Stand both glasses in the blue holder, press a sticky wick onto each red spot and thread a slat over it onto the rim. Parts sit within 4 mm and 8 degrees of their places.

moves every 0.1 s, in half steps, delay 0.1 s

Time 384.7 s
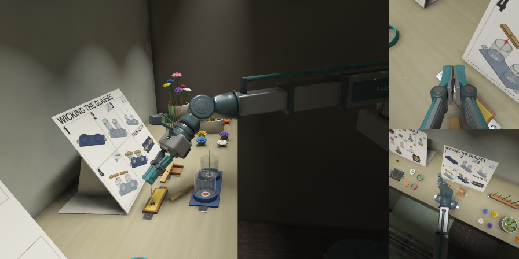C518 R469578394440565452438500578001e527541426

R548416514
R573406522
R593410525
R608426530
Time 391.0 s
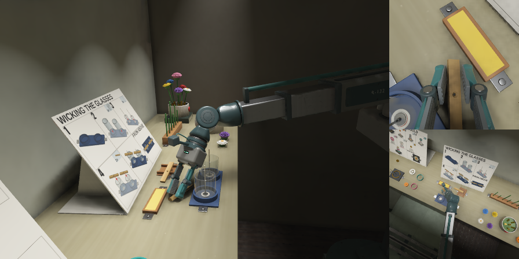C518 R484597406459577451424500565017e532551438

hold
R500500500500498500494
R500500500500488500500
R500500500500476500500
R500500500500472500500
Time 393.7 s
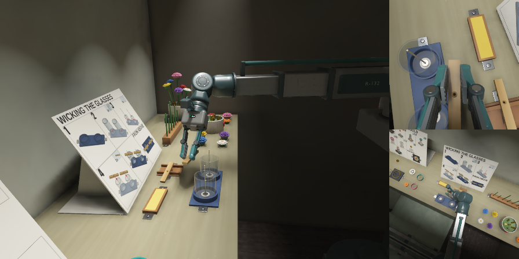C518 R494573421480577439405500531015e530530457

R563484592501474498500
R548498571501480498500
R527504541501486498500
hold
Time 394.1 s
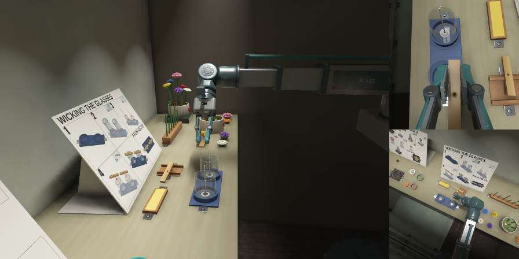C518 R505569436490576436401500516015e535527471

hold
hold
hold
R502502486
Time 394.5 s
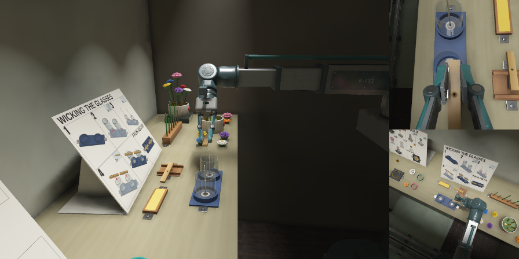C518 R506570439492577436401500512015e536527473

R503502470
R507502448
R509502436
R509506442
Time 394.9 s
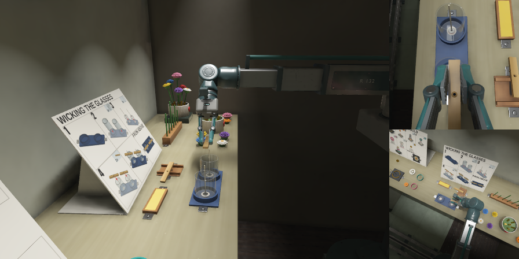C518 R507570434492577436401500512015e536527470

R505512456
R504518474
R501526488
R502534494
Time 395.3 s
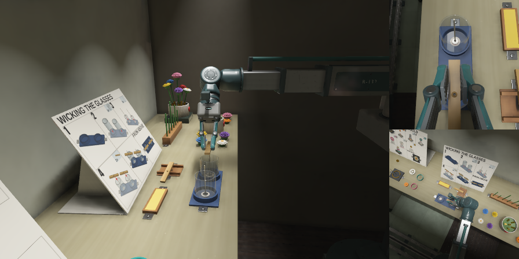C518 R508572427492577436401500512015e537528463

R501540498
R498536499
R500528500
R500518500
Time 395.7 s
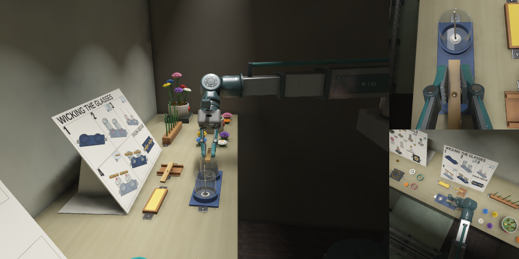C518 R508578427492576436401500512015e537533463

R500510500500500500513
hold
hold
hold
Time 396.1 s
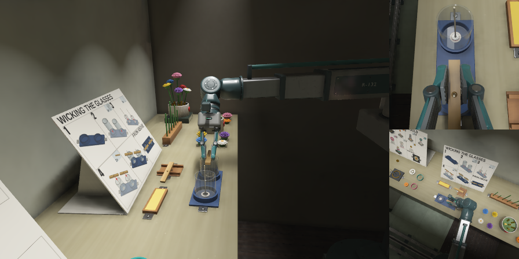C518 R508579427492576436401500512017e537535463

hold
hold
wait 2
R500486500
R495470503502502501500
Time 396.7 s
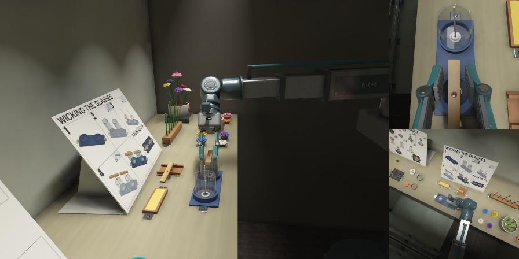C518 R508579427492577436401500512028e537535463

R478450512502504501500
R458440523504506499500
R430456538507508498500
R409482548507510498500
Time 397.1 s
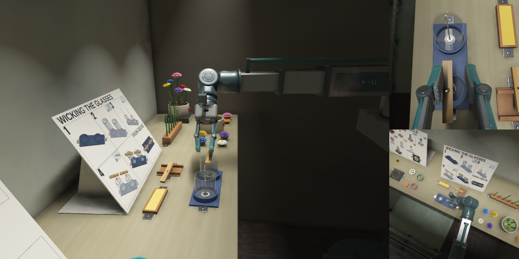C518 R504572429491577437401500515028e535530464

R396518557507512498500
R391542557506512500500
R398560555508512500500
R408570550508510500500
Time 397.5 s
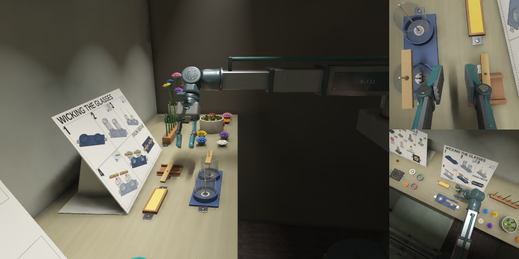C518 R488574437488580441402500521028e521528469

R428564539506508500500
R450554529504506499500
R473534515
hold
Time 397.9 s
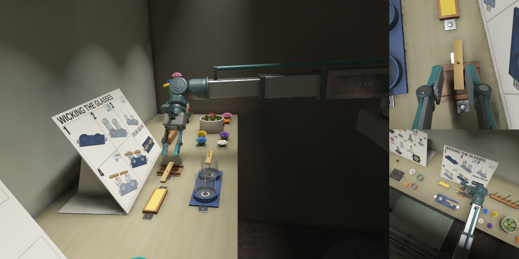C518 R476584444486582444403500525028e510536473

R496506501502502501500
R500502500
hold
hold
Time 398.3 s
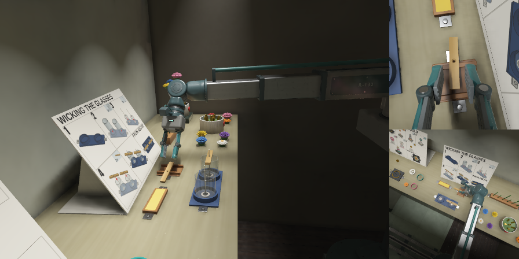C518 R475585444485582445403500526028e509538474

R500506500
R500514500501500502500
R500526500
R502534499503500503500
R502534499
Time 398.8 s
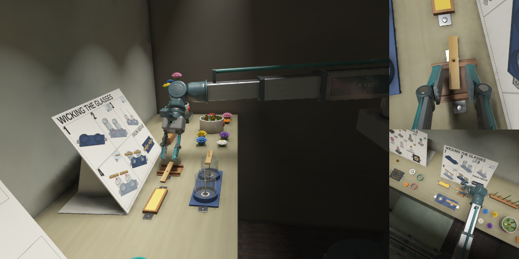C518 R475587444485582445403499526028e509539473

R500528500501500502500
hold
hold
R500504500
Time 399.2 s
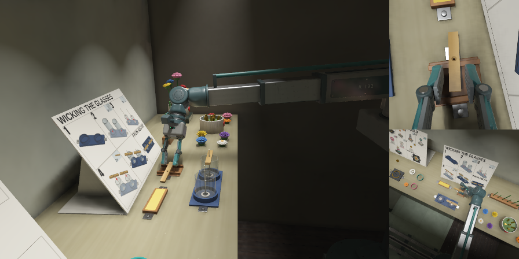C518 R476592444484583446403498526028e510543473

R500502500500500500478
hold
hold
hold
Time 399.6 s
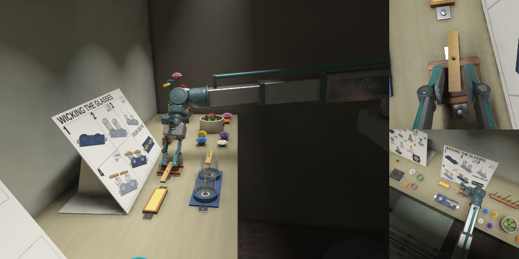C518 R476592444484583446403498526022e510544473

hold
hold
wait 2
R503486497
R506470493498500499500
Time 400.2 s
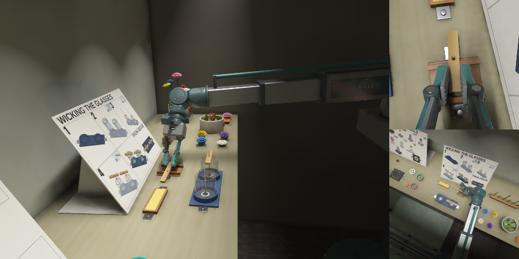C518 R476592444484583446403498526015e510544473

R519448477494498500500
R535430460489496501500
R554424439482492503500
R568426426480492503500
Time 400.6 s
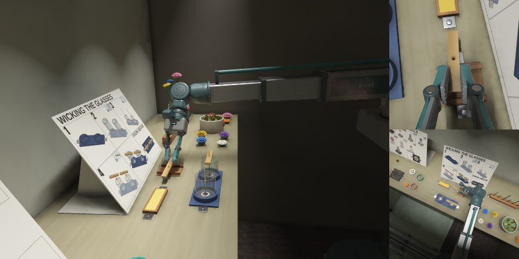C518 R478586441484581444403498525015e512539471

R578434415479492502500
R581440409477492501500
R582450405477490501500
R579462411479490502500
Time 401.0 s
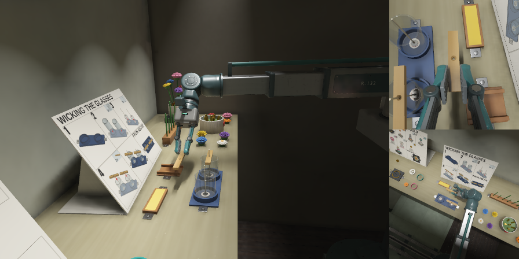C518 R489574428485575435402499521015e523532465

R566478426480492503500
R549490446
R530498469491498502500
R513500483496498501500
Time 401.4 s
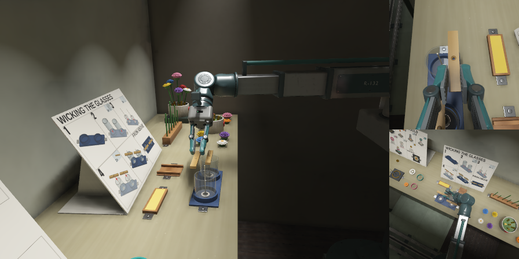C518 R500570416487567427401500517015e533532458

hold
hold
hold
R507502498
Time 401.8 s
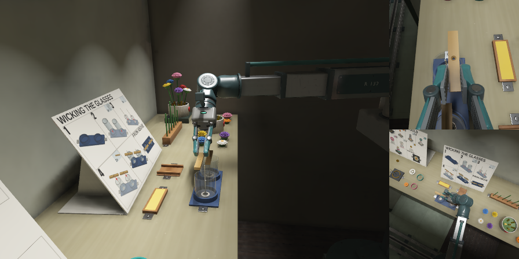C518 R502570414488566425401500516015e534532457

R514504494
R519508491
R519514491
R512520493
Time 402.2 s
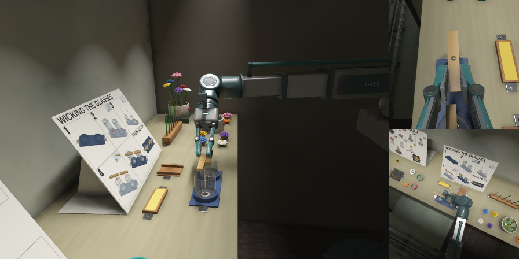C518 R504570413488566425401500516015e536533456

R507528498
R502534499
R500540500
R500534500
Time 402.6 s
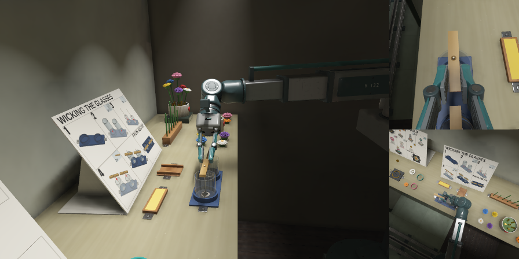C518 R505575412488565425401500516015e537536456

R500528500
hold
R500508500500500500513
hold
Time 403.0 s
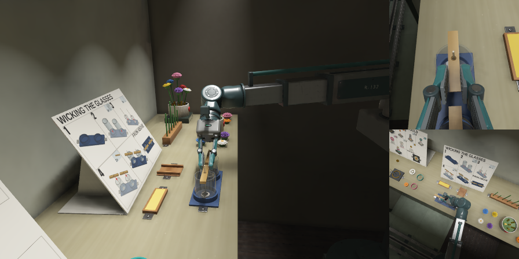C518 R505579412488565425401500516015e537541456

hold
hold
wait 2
R497486503
R494468507500500500522
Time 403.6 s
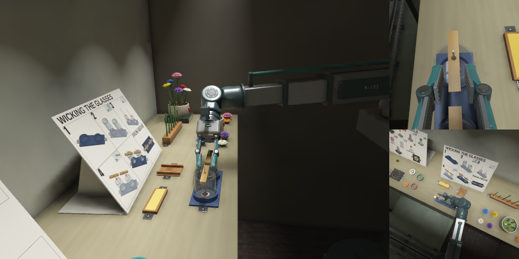C518 R505579412488565425401500516028e537541456

R480440517
R464416529
R446406542
R437410550
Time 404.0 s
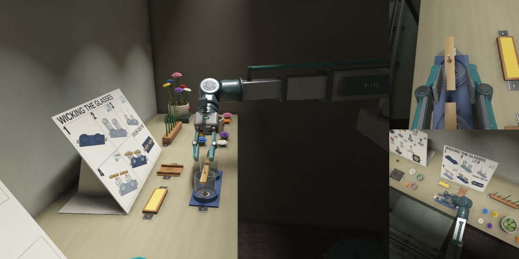C518 R503572414488566425401500516035e535534457

R440432547
R453454538
R470476524
hold
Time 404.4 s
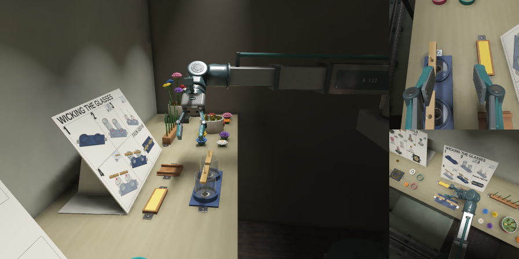C518 R494560422488566426401500516050e525524464

hold
hold
hold
R500500500
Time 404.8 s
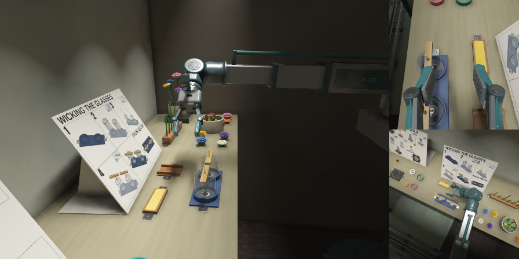C518 R492558423488565425401500516050e524523465

hold
hold
hold
hold
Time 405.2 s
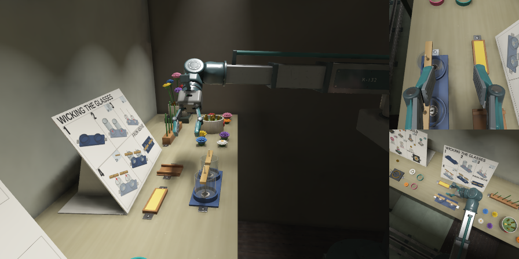C518 R492558423488565425401500516050e524523465

hold
hold
hold
hold
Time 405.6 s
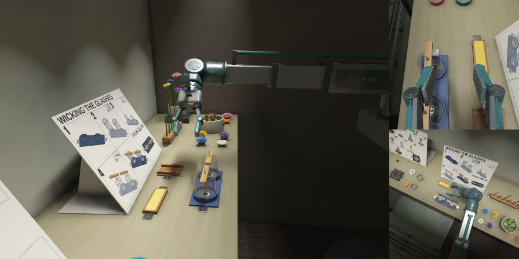C518 R492558423488565425401500516050e524523465

done
